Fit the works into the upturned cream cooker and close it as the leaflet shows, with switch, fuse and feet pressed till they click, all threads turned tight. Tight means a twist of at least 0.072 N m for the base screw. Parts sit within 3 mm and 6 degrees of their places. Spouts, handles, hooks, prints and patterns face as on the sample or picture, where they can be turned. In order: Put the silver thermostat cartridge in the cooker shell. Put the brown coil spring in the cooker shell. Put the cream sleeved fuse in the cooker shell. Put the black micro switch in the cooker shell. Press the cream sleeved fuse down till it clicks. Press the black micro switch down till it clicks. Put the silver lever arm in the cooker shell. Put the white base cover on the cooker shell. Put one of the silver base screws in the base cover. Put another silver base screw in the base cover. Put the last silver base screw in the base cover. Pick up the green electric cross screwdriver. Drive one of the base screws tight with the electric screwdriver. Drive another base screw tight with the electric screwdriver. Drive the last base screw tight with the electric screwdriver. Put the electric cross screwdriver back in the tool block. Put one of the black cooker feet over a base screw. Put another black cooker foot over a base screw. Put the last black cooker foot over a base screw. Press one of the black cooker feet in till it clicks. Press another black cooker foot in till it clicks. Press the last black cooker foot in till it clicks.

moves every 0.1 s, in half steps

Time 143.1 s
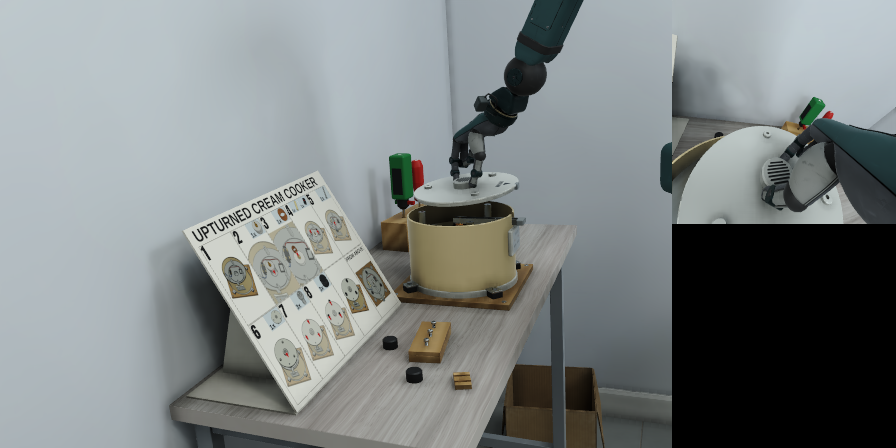C514 R560570598478597489456500590026t515518624i514572625m507545563e623448543

R488516475499500506500
R484524465499500506500
R483526462497498506500
R485524469497498506500
R491522480
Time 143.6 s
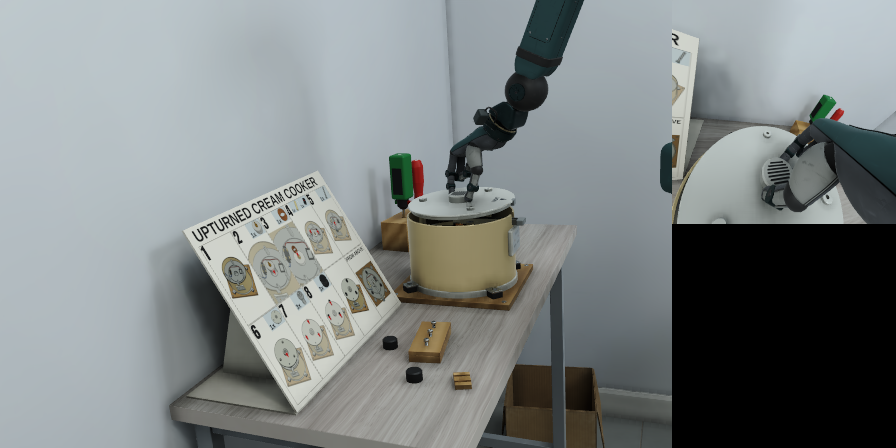C514 R556576590473596487455499589026t515518624i514572625m507545563e618451544

R496522489500500502500
R498520498500500502500
R500512500t501526494i505474492
hold
hold
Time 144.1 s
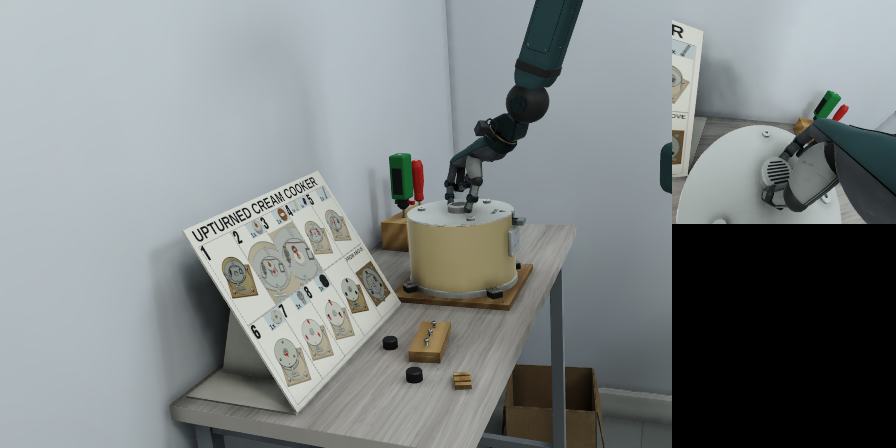C514 R555580589472595487455499589026t515518624i516572626m507545563e616453546

R500498500
hold
hold
R500498500500500502500
R500500500500502502500
R500500500500502502500
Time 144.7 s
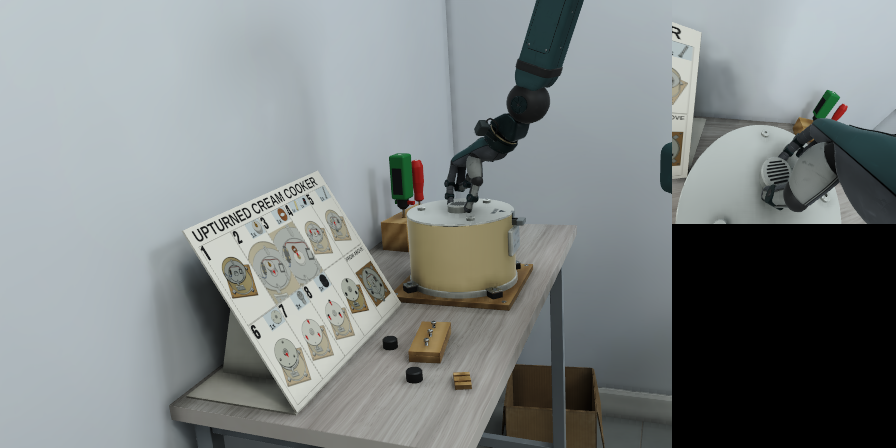C514 R555580589471595487456499590026t515518624i517572626m507545563e616453546

hold
hold
R500498500500502502500
hold
R502500500500502502500
R502500500500502502500
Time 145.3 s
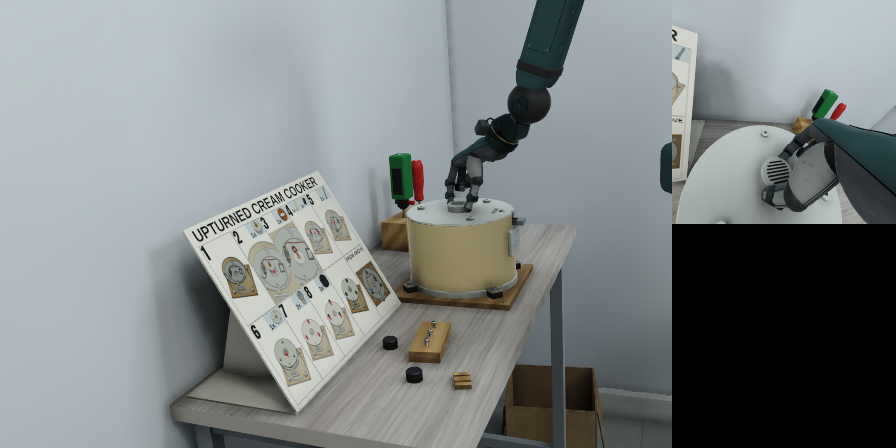C514 R555580589470594487457499590026t515518624i517572626m507545563e616453546

R502500498500502502500
R500500498500502502500
R500500500500502502500t503526494
hold
hold
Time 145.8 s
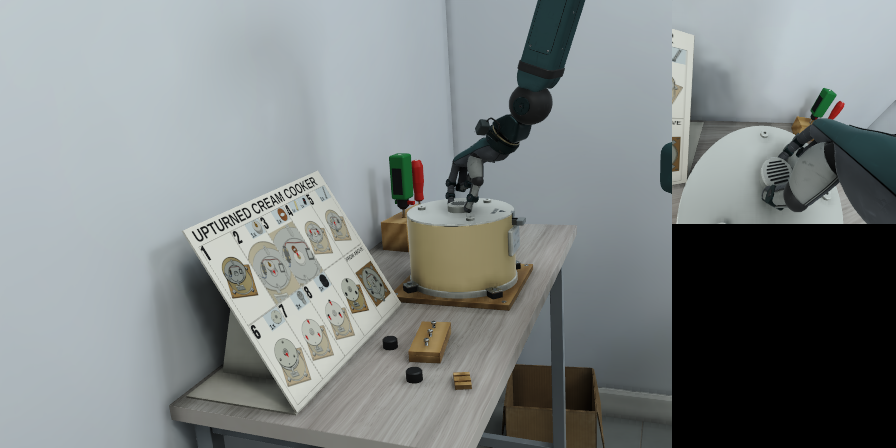C514 R556580589468594487459499591026t515518624i517572626m507545563e616453546

Rt502520496i501480495
Rt500507499i500493499
Rt499499500i500501500
Rt500497500i501503500
Rt500495500i501505500
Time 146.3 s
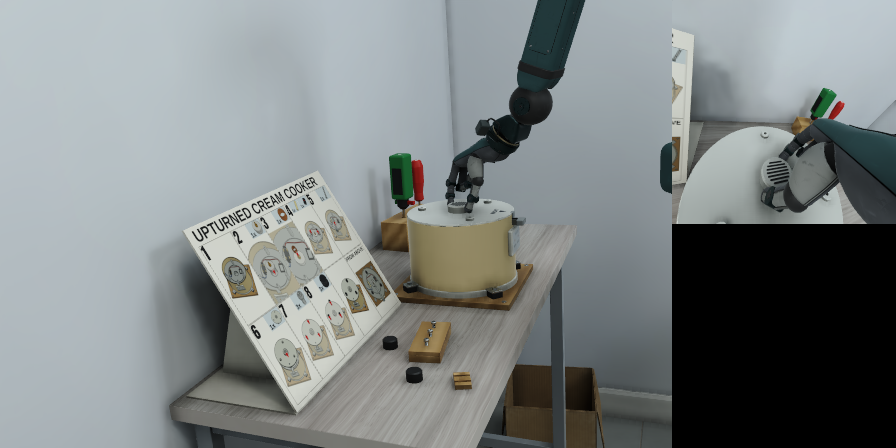C514 R556580589468594487459499591029t515516624i517574626m507545563e616453546

Rt500492500i500510500m500499505
Rt500495500i499508500m500499506
Rt500498500m500500506
R500498500m500500506
R500484500t500501500i499500500m500500505
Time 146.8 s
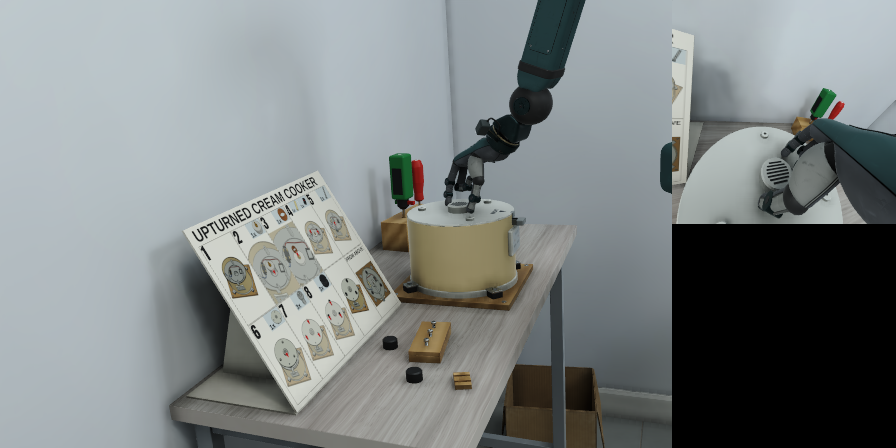C514 R556580589468594487459498591039t515510624i516583626m507544570e616453546

R500470500m499499504
R500466498
R500470498m500500501
R500482500
hold
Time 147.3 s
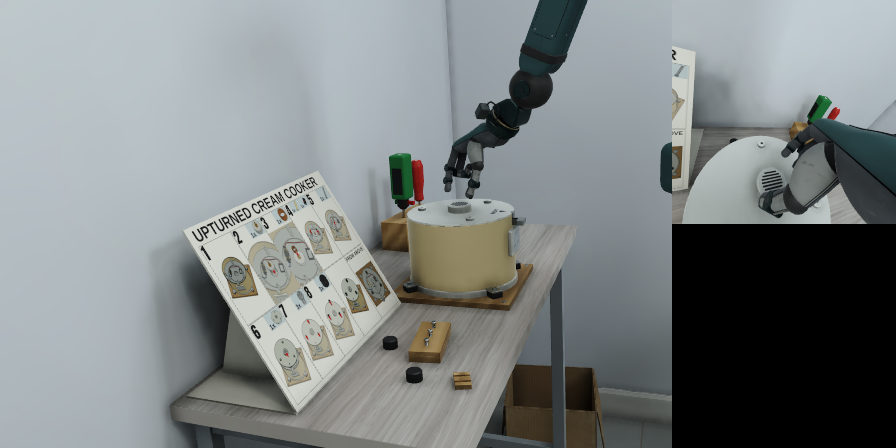C514 R556573589468594487459498591038t515511624i515583626m506544574e620449542

hold
hold
Ri500501500m500500501
Rt500495501i502507501m499501512
Rt500487501i505514501m498509532
Rt500481499i506516499m499537546
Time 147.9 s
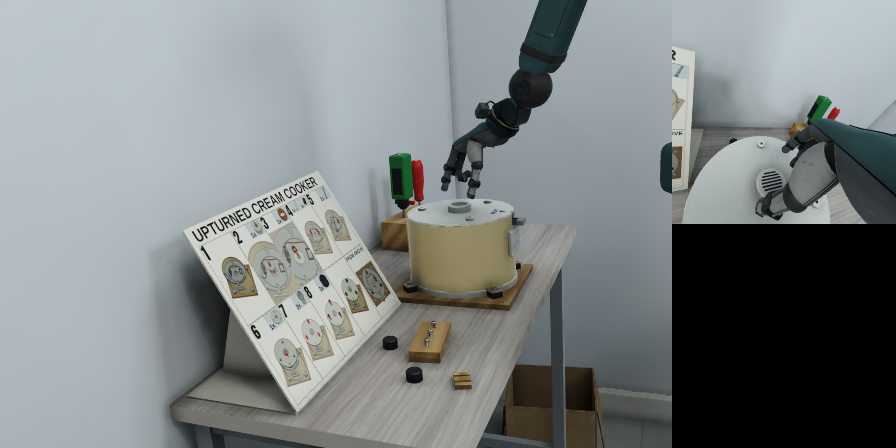C514 R556573589468594487459498591048t515505625i517591627m506544588e620449542

Rt500483498i507515497m501559537
Rm502546518
Rm502528502
Rm501512500
Rm500507500
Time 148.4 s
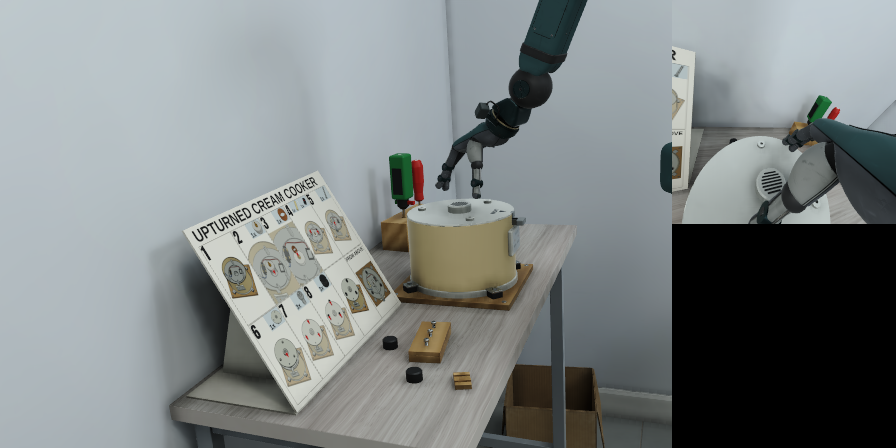C514 R556573589468594487459498591096t515488623i524604625m507603625e620449542

hold
Ri500502499
hold
R499500494500498498500t500514501i500491500m500491499
R493500482500492498500t500516501i500490500m500488500
R486500467503486496500t500514501m500488500
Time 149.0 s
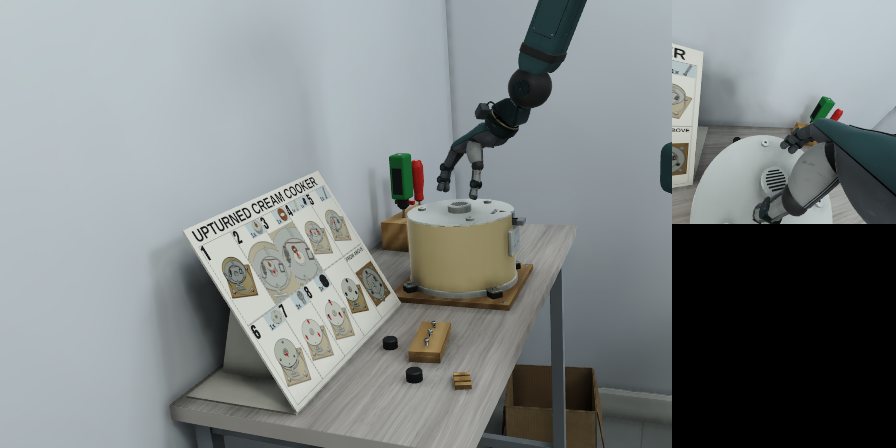C514 R555573588469594487457499590083t515499624i524595626m506599625e620449541

R479502447505476493500t500512500i500491499m500488500
R473504428508468491500t500513500i500489500m500488500
R465506412510462490500t500513500i500488500m500488500
R463514406510458488500t500511500i500488500m500488500
R463524404510458488500t500509500i500488500m500488500
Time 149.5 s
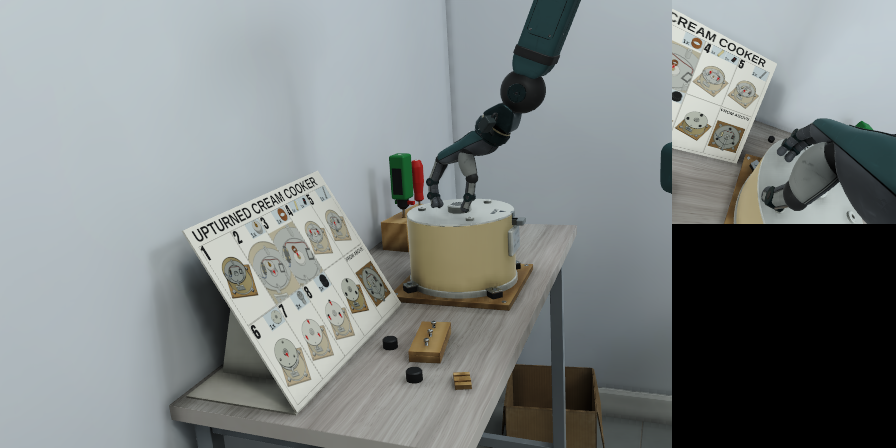C514 R548576566484598487429497570044t515519625i524577625m506578625e617448535

R463536404510458490500t500509500i500488500m500488500
R464550410510460492500t500509500i500493500m500489500
R467560415509464494500t501507498i500496499m500496499
R472568422509466494500t500501500i500497500m500498500
R473574426509468494500t501508498i500495499m500495499
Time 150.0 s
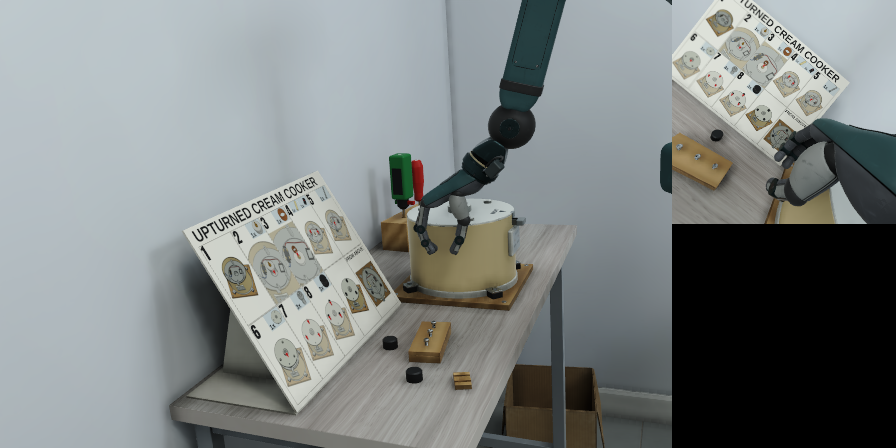C514 R540591544495600493409498541024t515528624i524567625m506568625e602456530

R473576426507468495500t502523493i498488497m499487496
R476570430507470495500t500502500i500498500m500498500
R481562439507474497500t499493502i501503501m500503501
R485550450504480499500
R488534465504486499500
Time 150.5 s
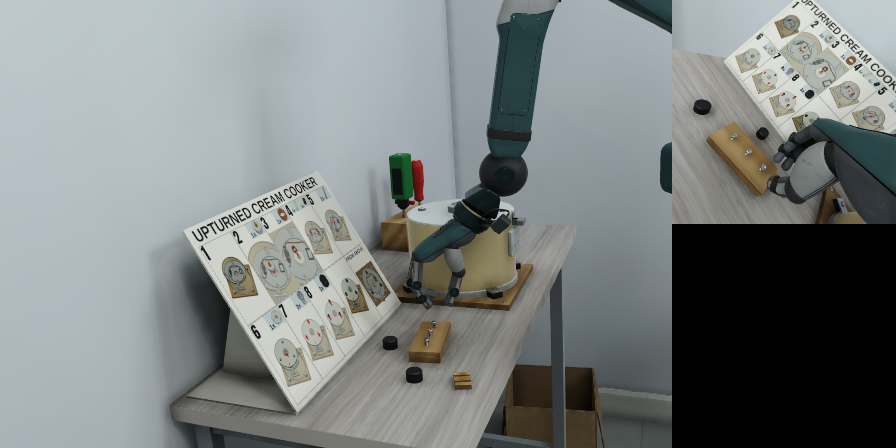C514 R535607530500600499402500519018t515531624i524564625m506564625e587469525

R492520478502490498500
R496508487
hold
hold
R500500500
R498504502
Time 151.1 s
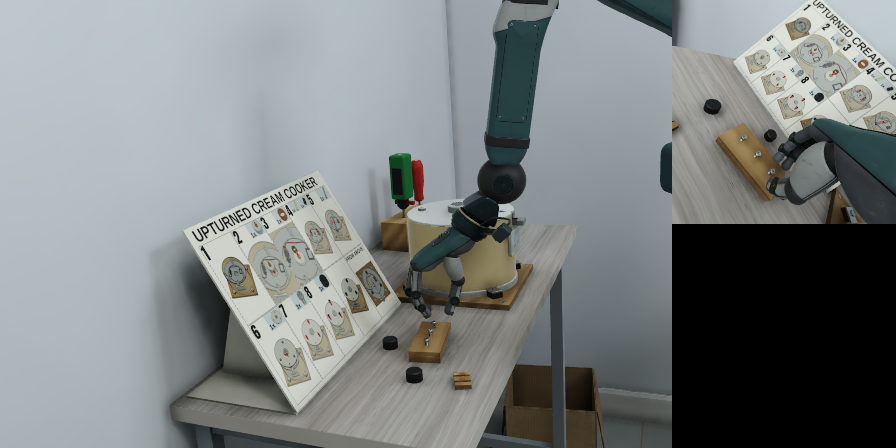C514 R534609527500600500401500515021t515529624i524565625m506565625e585471523

R493514503
R491522502
R493524503
R496518501
R500510500
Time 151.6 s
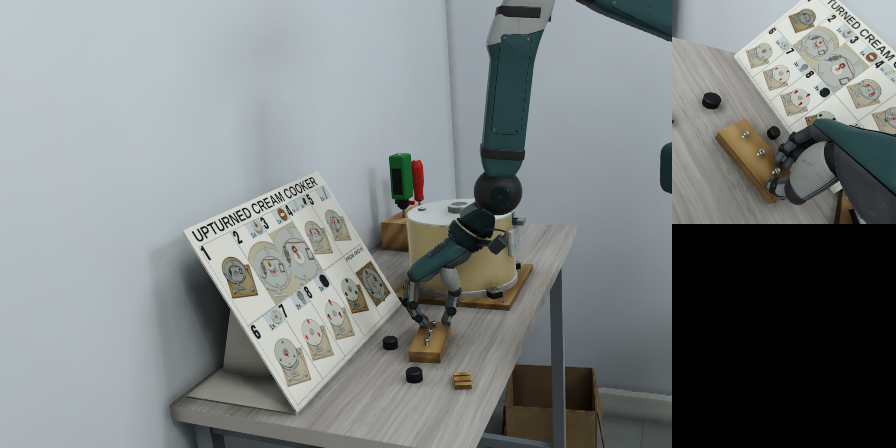C514 R532614528500600500401500515021t515529624i524565625m506565625e582476524

R500502500
hold
Rt500499500
Rt500504500i500496500m500496500
hold
Rt500504500i500496500m500496500
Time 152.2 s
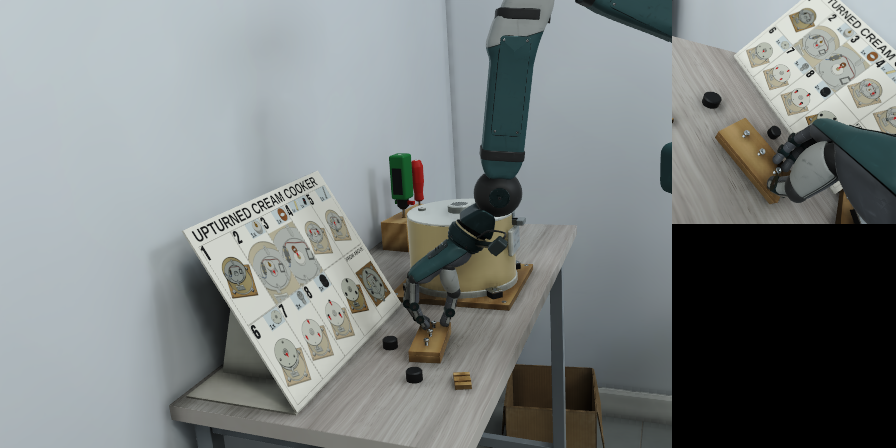C514 R532615528500600500401500515016t515531624i524562625m506562625e582476524

Rt500504500i500496500m500496500
Rt500504500i500496500m500496500
Rt500504500i500495500m500496500
Rt500501500i499500500m500501500
Rt500503499i499499500m500499500
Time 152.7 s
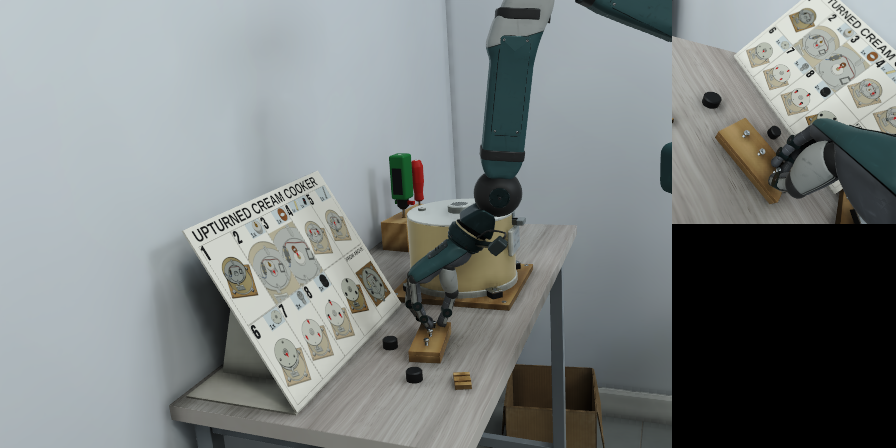C514 R532615528500600500401500515007t515536624i524557625m506558625e582476524

Ri499499500m500499500
hold
hold
hold
R500498500
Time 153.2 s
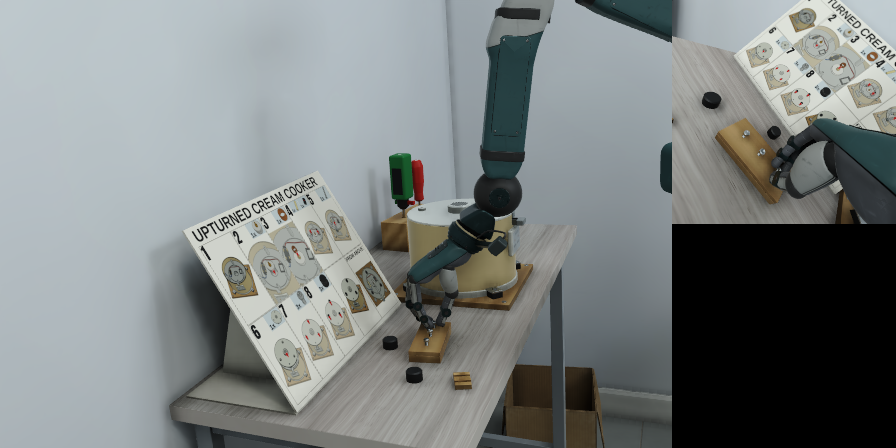C514 R532615528500600500401500515004t515538624i523556625m506557625e582476524

R500490500t500501500
R500480500
R500476500
R500476500m500499500
R500478500
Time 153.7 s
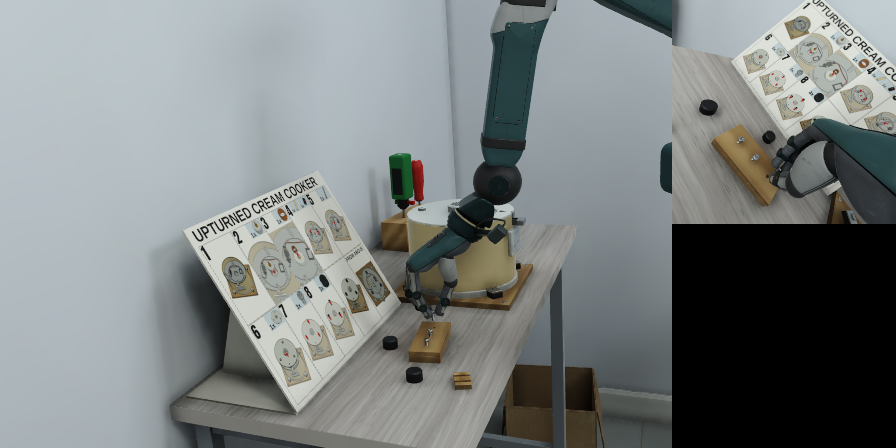C514 R532609528500600500401500515004t515538624i523556625m506556625e584472524

R500484500
Rt500502500i500499500
R500498500
Ri500498499
Rm500498499
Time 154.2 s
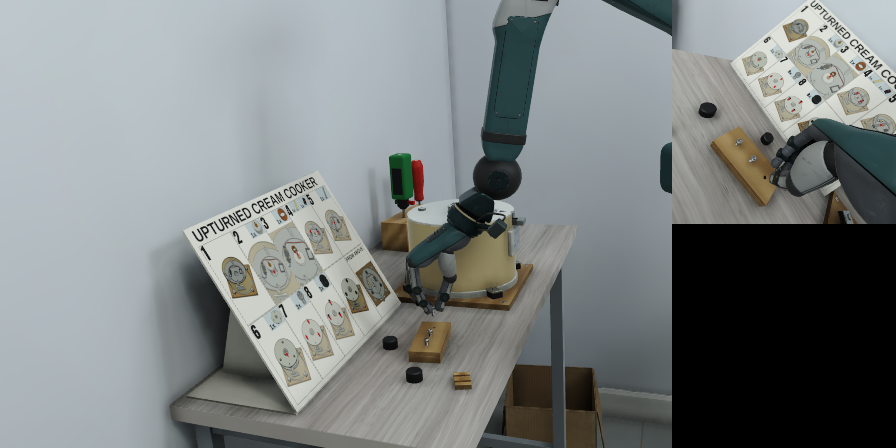C514 R532608528500600500401500515003t515538624i523555625m506556625e586470523

R501496504500502500500t500502499
R501486516500504498500i500499500
R500472531499506496500m500499500
R502454545499510494500
R503440560498514491500
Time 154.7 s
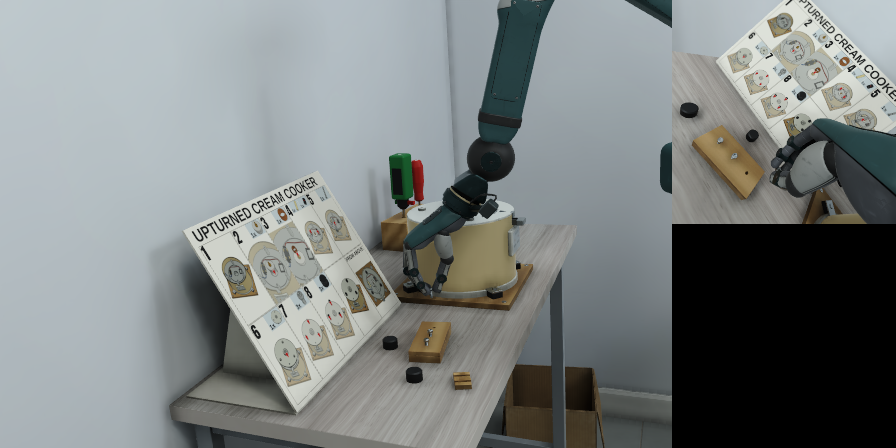C514 R533602534503600500402503520002t515539624i524555625m506556625e590466526

R503430572498516489500
R503424580498518489500
R505422582498518489500
R505426584496518489500
R505436593496520487500
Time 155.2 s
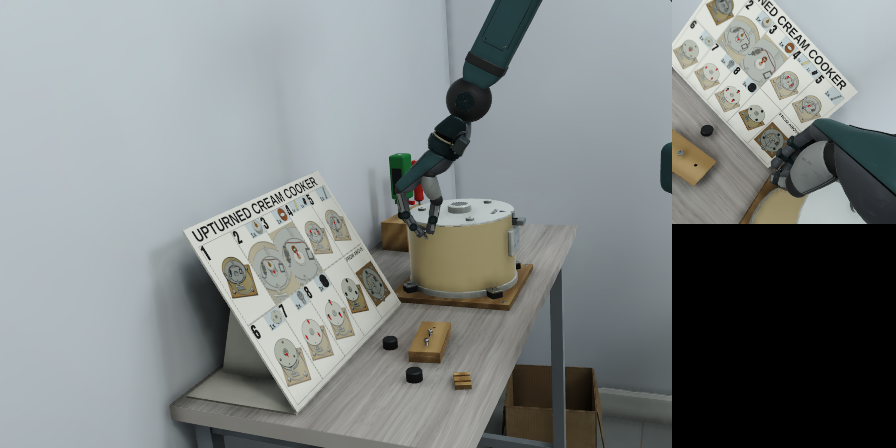C514 R534580556513599494408514537002t515539624i524555625m506555625e604455531

R506450601494520487500
R507464607494520487500
R508478611494520487500
R507488613492520486500
R507496607492518486500
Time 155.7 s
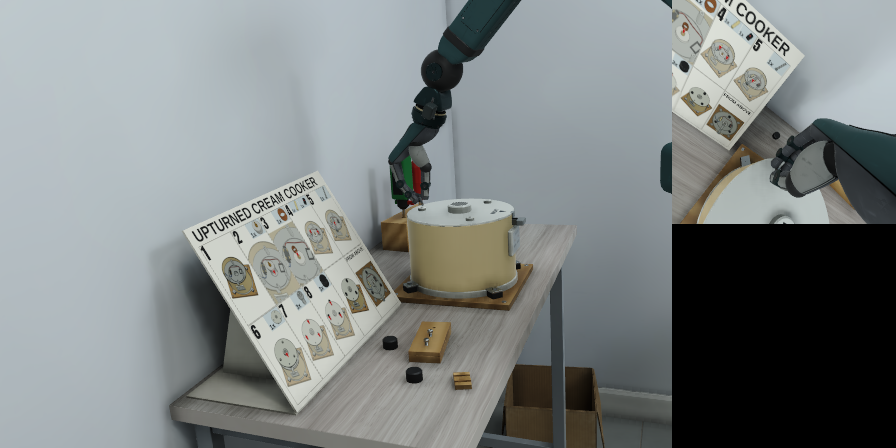C514 R536572584524596484420529552002t515539624i524555625m506555625e606457542

R507500591494516491500
R508504569495512493500
R504510543497506495500
R502514525
R502510511500502500500
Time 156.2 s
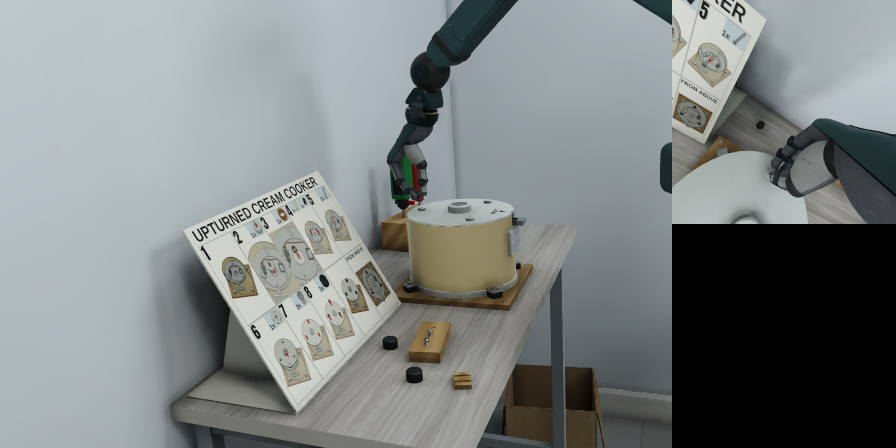C514 R537574597528594479425535557002t515539624i524555625m506555625e603464551

R502502502
hold
hold
R500508502
R500516502
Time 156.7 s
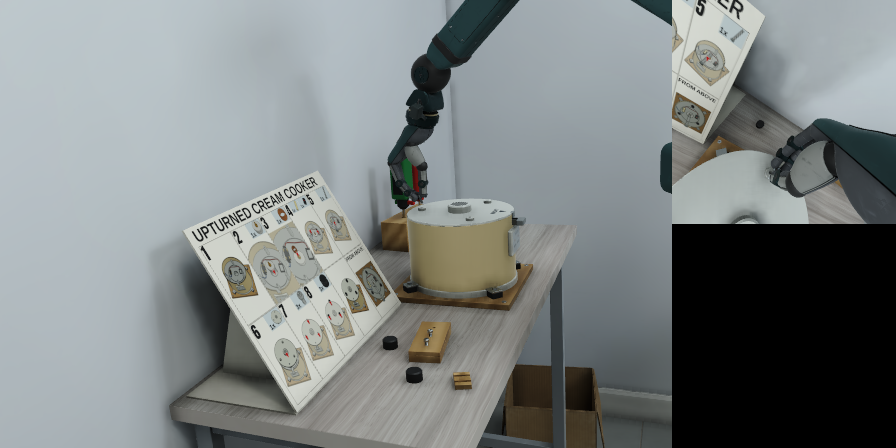C514 R537576598527594479426535558002t515539624i524555625m506555625e603464551

R500514502
R498506502
R498502502
R498502502
R500502500502500502500
